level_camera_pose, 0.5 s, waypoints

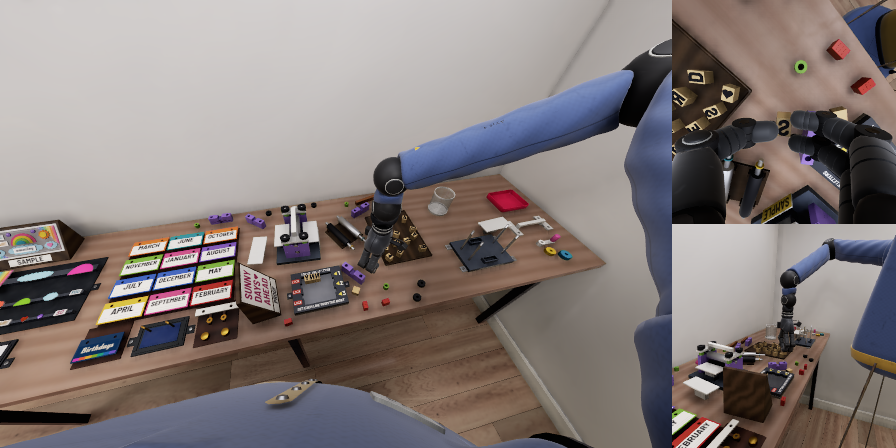R 133 678 432, 0 100 0, -60 0 -80, 12, tips 0 -18 158, 15 16 160, -15 16 160. Base. Camera 762, 0 74 67, 100 0 0
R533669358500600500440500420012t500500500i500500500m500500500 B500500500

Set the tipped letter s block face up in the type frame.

R500669354501600500406501465000t500503499i500498499m500499499
